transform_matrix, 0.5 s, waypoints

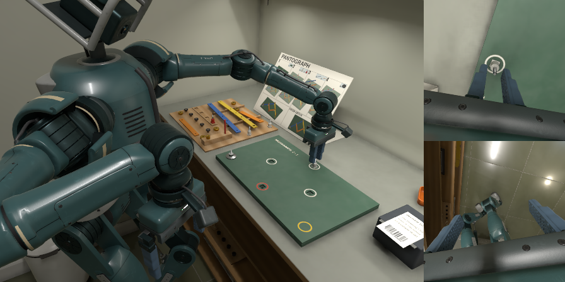R 311 -313 231, -1 0 -100, -38 -92 0, 110. L 603 286 56, -1 0 -100, -66 -75 0, 25. Base. Camera 466 -663 676, -20 83 -52, 97 22 -3
right matrix: 0.923 -0.384 -0.006 0.311 -0.384 -0.923 0.000 -0.313 -0.006 0.002 -1.000 0.231; gripper: 0.110
left matrix: 0.749 -0.662 -0.008 0.603 -0.662 -0.749 0.001 0.286 -0.007 0.004 -1.000 0.056; gripper: 0.025
base: 0.000 0.000 0.000

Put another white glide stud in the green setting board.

right matrix: 0.923 -0.384 -0.006 0.311 -0.384 -0.923 0.000 -0.312 -0.005 0.002 -1.000 0.231
left matrix: 0.873 -0.488 -0.007 0.482 -0.488 -0.873 0.000 0.382 -0.007 0.003 -1.000 0.091
